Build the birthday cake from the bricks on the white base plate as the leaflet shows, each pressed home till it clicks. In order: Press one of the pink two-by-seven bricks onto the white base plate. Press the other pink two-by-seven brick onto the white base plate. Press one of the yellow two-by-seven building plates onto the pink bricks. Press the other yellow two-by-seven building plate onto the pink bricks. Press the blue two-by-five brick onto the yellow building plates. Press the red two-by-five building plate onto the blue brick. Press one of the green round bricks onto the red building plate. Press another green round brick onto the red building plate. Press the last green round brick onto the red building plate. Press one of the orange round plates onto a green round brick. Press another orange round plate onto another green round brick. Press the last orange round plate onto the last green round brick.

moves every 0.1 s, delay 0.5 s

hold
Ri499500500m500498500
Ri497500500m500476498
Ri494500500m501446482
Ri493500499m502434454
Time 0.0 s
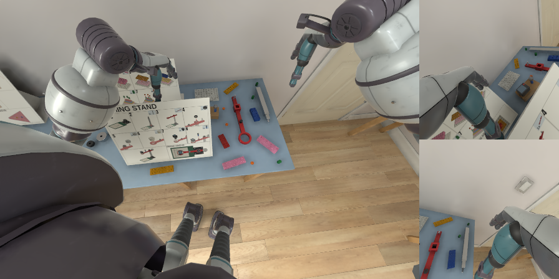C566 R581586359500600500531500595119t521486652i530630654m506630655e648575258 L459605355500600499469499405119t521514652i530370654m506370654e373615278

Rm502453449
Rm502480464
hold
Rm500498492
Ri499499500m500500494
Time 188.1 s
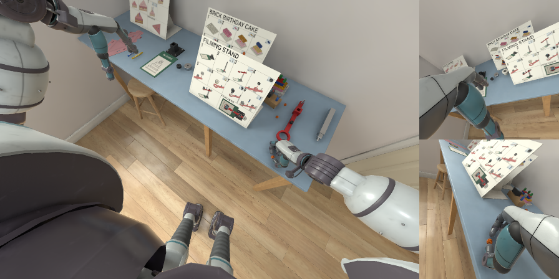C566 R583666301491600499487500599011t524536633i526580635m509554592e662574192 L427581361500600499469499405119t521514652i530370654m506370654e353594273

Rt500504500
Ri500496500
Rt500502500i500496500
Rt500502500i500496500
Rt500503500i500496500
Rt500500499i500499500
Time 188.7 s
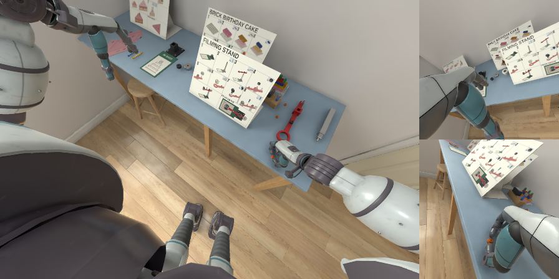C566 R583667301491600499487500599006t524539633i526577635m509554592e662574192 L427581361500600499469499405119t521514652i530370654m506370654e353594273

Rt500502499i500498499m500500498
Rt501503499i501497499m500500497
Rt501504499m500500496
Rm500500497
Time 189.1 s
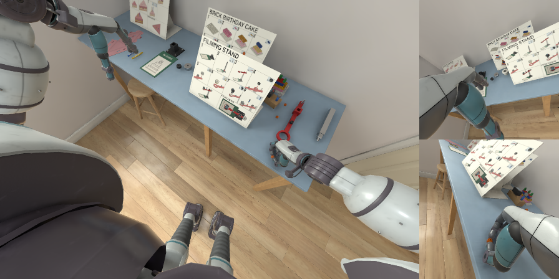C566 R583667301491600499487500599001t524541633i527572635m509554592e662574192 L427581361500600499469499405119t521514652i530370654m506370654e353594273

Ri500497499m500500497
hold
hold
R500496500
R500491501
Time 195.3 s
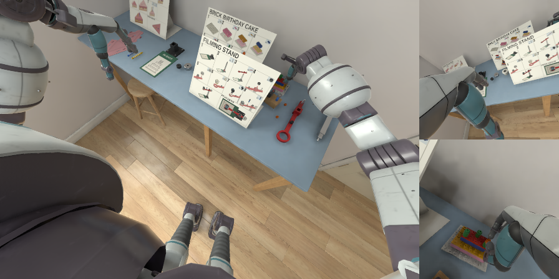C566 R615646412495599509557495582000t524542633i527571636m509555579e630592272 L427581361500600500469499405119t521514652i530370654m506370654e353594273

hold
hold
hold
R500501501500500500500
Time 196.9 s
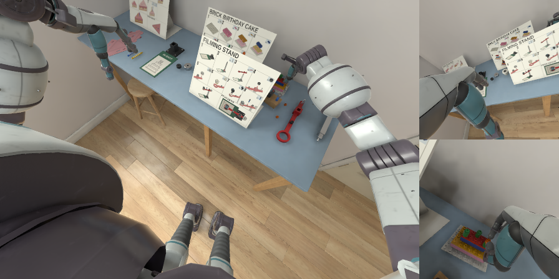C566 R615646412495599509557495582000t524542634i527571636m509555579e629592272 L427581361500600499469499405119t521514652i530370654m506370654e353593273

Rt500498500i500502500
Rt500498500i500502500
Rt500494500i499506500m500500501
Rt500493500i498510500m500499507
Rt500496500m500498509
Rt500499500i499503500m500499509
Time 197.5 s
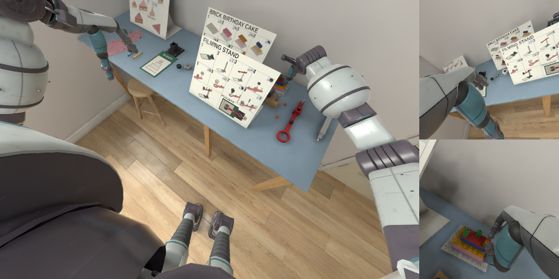C566 R615647412495599509557495582002t524541634i527572635m509555579e629592272 L427581361500600499469499405119t521514652i530370654m506370654e353594273

Rt500501500i500499500m499500506
Rm499501504
R500499500m500501503
R500497500
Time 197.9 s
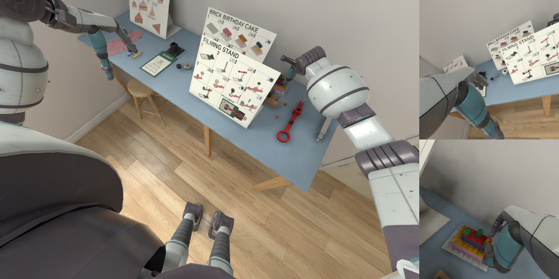C566 R615647412495599509557495582012t524535633i526580635m509554583e629592272 L427581361500600499469499405119t521514652i530370654m506370654e353593273

R501495500m500500501
R500493500
R500488497
R499483493
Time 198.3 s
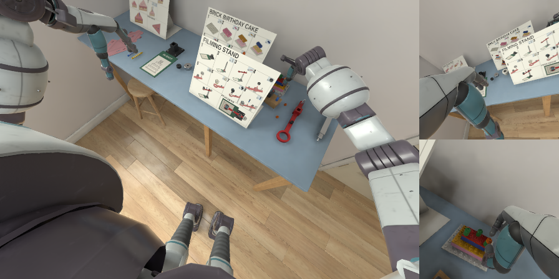C566 R615647412495599509557495582012t524535633i526581635m508554591e629592272 L427581361500600499469499405119t521514652i530370654m506370654e353593273

R497479482499500500500
R493479469
R492483458499499501500e524497469
R492488452499497501500e527496463
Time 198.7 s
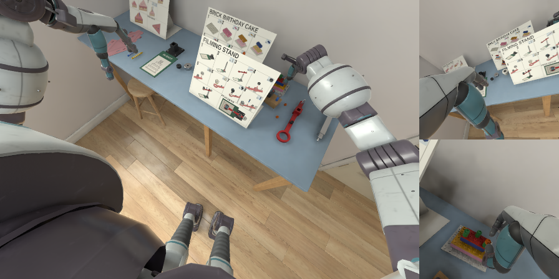C566 R615645412495599509557495582011t524536633i526581635m508554593e630592272 L427581361500600499469499405119t521514652i530370654m506370654e353594273

R494494449498494501500e526496459
R494503448498492501500e524498457
R492513451498493501500e520500458
R489524455498496501500e513505463
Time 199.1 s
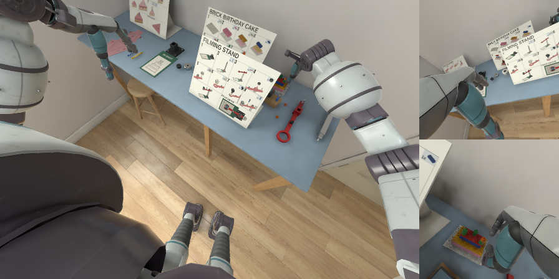C566 R613636402495599509557495582011t524536633i526581635m508554593e637590263 L427581361500600499469499405119t521514652i530370654m506370654e353594273

R486531460498500502500e506509470
R485537464498502502500e501512474
R485538468498503501500e498514479
R487536472498504501500e496513482
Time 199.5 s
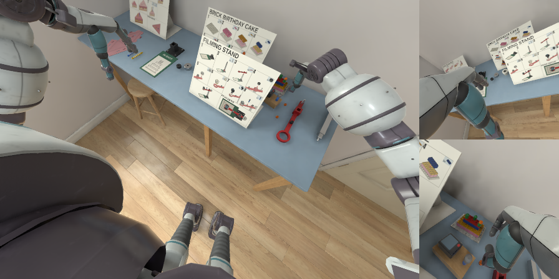C566 R610635381495600508550496586011t524536633i526581635m508554593e647590245 L427581361500600499469500405119t521514652i530370654m506370654e353594273

R489531479e495512487
R493524488499502500500e496509492
R496516494
R499507498
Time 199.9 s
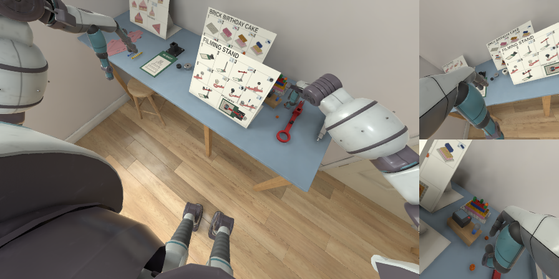C566 R605648365493600506550498586011t524536633i526581635m508554593e648594234 L427581361500600499469499405119t521514652i530370654m506370654e353594273

hold
hold
R500501500
R499503504
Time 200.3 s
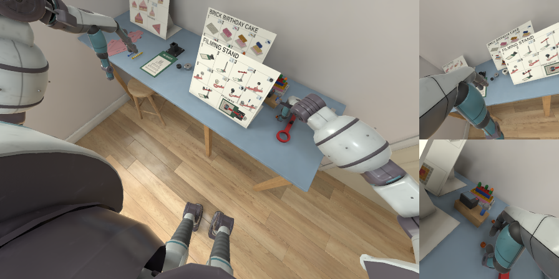C566 R601659358492600505554500584011t524536633i526581635m508554593e647598230 L427581361500600499469499405119t521514652i530370654m506370654e353594273

R497507507
R498508506
R499508503
R500507500
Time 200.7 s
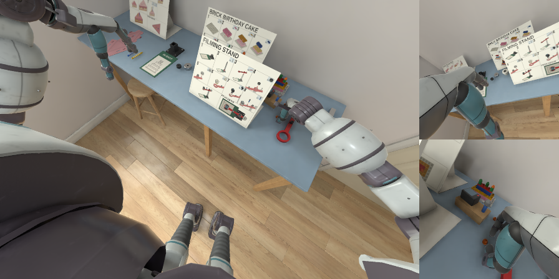C566 R601661357493600505554500584011t524536633i526581635m508554593e646598230 L427581361500600499469499405119t521514652i530370654m506370654e353594273

R500507499
R500507500
R500506500
R500504500
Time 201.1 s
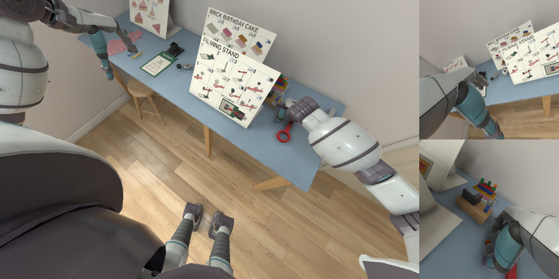C566 R600663359493600504554500584011t524536633i526581635m508554593e645600232 L427581361500600499469499405119t521514652i530370654m506370654e353593273

hold
hold
Rt500503500i500497500
R501501499t500504500i500495500
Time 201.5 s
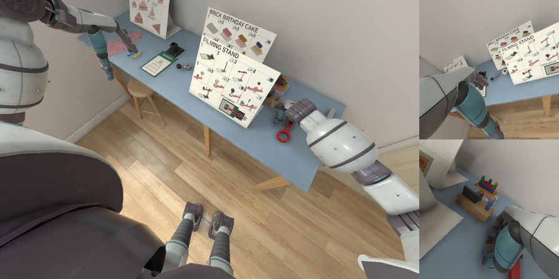C566 R600666359493600504554500584011t524536633i526581635m508554593e644601232 L427581361500600499469499405119t521514652i530370654m506370654e353594273

hold
Ri500496500
R500500500t500501500i500496500
Rt500502500i500496500
Rt500503500i500496500
Rt500501500i500500501
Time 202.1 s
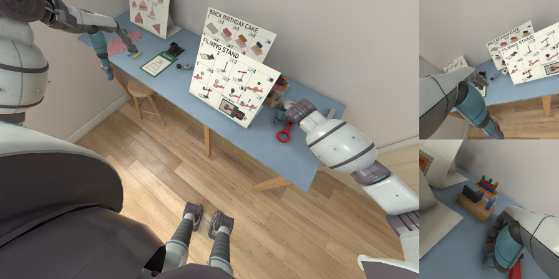C566 R600666359493600505554500584006t524539633i526577635m508554593e644601231 L427581361500600499469499405119t521514652i530370654m506370654e353594273

Rt501502499i501498499m500500499
Rm500500497
Rt501504498i501496498m500500496
Rt500503499m500500496
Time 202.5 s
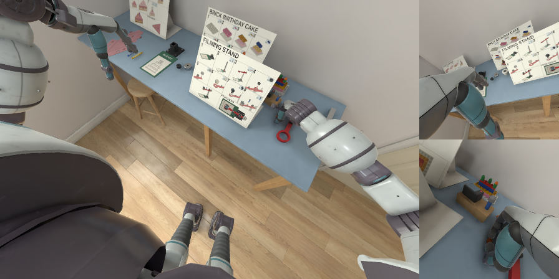C566 R600666359493600505554500584002t524540633i527573635m508554593e644601231 L427581361500600499469499405119t521514652i530370654m506370654e353594273

Ri500497499m500500497
hold
hold
R500496500i500497499m500500499
R500490500
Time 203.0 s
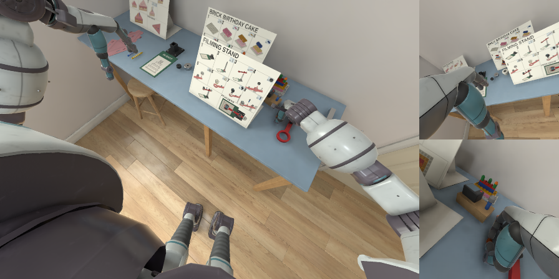C566 R600666359493600505554500584001t524542633i528572635m508554589e644601231 L427581361500600499469499405119t521514652i530370654m506370654e353593273

R500482500
R500474501t501504499i501496499m500500499e507489503
R500463503t501505498i501495498e509485506
R501453508t501506498m500500498e508484510
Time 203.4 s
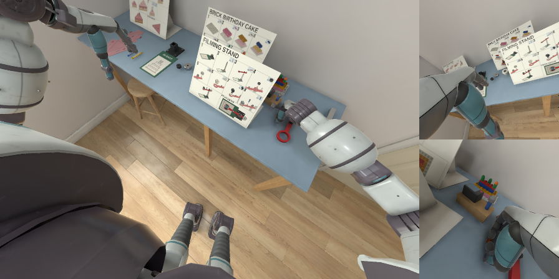C566 R600666359493600505554500584001t524542633i527572635m508554587e644601231 L427581361500600499469499405119t521514652i530370654m506370654e353594273

R503452517500500500500t501507497i501494497m500500498e505485517
R505454527i501493497m500500497
R506464538500499500500t501508497
R508474547
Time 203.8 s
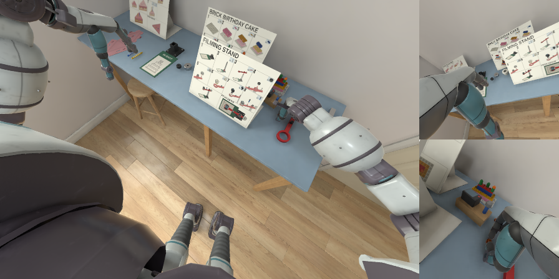C566 R600659359493600505554500584001t524542633i527571635m508554586e646599232 L427581361500600499469499405119t521514652i530370654m506370654e353593273

R509485553501499499500t501509496i502492495m500501498e486494540
R509491555502499499500t501510496i502490495m500501498e484494540
R509496555502498499500e481496539
R509499555m500500498e479496539
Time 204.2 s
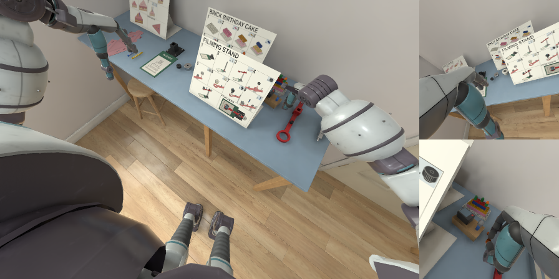C566 R602638367493600505554499584000t524542633i527571636m508555583e647592242 L427581361500600499469499405119t521514652i530370654m506370654e353593273

R509500555502499499500e477495539
R509502554503499498500e476494538
R508510547e476496533
R507519538
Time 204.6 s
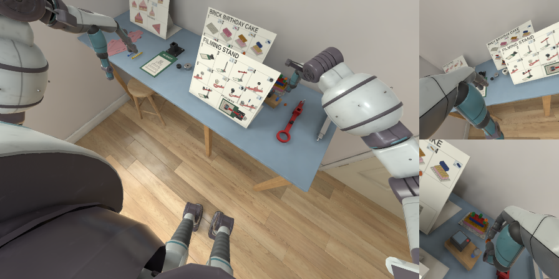C566 R605632386493600506552499585001t524542633i527571636m508555581e642590255 L427581361500600499469499405119t521514652i530370654m506370654e353593273

R504524522502500499500
R502523508
R501515500
hold
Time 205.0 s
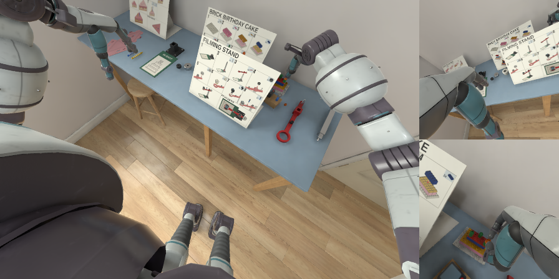C566 R609632412494600507550497587000t524542634i527571636m509555579e630587275 L427581361500600499469499405119t521514652i530370654m506370654e353593273

hold
hold
R501503500
R502505500
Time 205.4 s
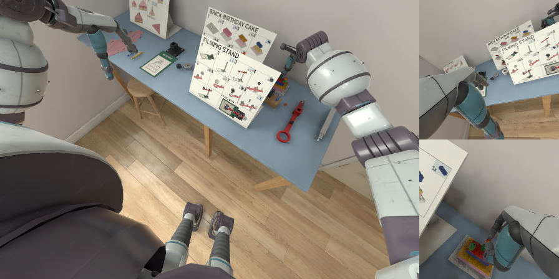C566 R610641420494600507550496587000t524542634i527571636m509555579e625589279 L427581361500600499469499405119t521514652i530370654m506370654e353593273

R502507499
R501508500
R500508500
R499507500
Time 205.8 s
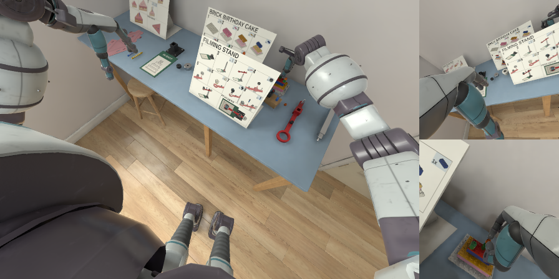C566 R610642420495599508550495587000t524542634i527571636m509555579e625589279 L427581361500600499469499405119t521514652i530370654m506370654e353593273

R500504500
R500503500
hold
hold
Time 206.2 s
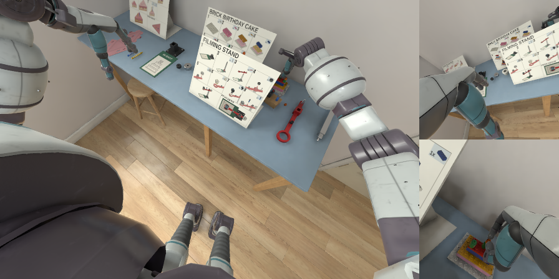C566 R611645420495600508550495587000t524542634i527571636m509555579e624590279 L427581361500600499469499405119t521514652i530370654m506370654e353593273

hold
R500505500
R500507500
R500509500
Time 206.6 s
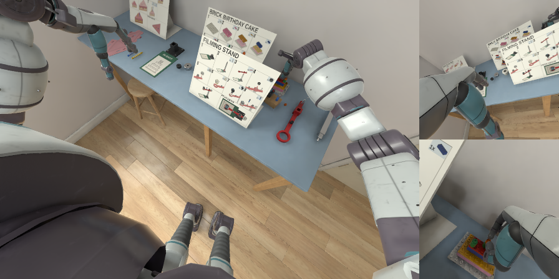C566 R611645420495599509550495587000t524542634i527571636m509555579e624591279 L427581361500600499469499405119t521514652i530370654m506370654e353594273

R500511500
hold
hold
R500508500
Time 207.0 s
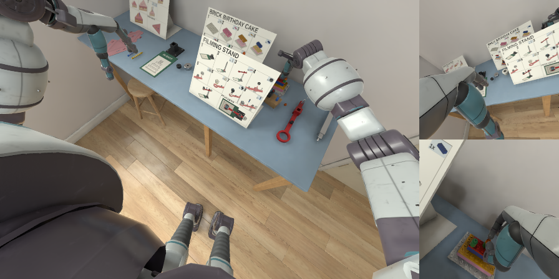C566 R611646420495599509550495587001t524542634i527571636m509555579e624591279 L427581361500600499469499405119t521514652i530370654m506370654e353594273

R500506500
R500505500
hold
hold
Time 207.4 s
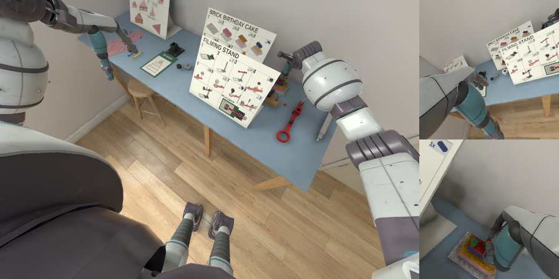C566 R611646421495599509550495587001t524542633i527571636m509555579e624591279 L427581361500600500469500405119t521514652i530370654m506370654e353594274

R500501501500500500500
hold
hold
hold
hold
